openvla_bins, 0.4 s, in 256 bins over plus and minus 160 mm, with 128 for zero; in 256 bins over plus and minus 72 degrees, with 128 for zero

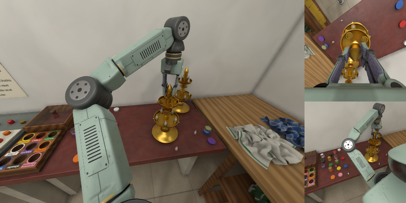R 84 -53 498, 0 82 58, -93 -22 30, 29. Base. Camera 566, 0 -82 -58

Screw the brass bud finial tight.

128 128 128 128 161 152 37 128 128 128
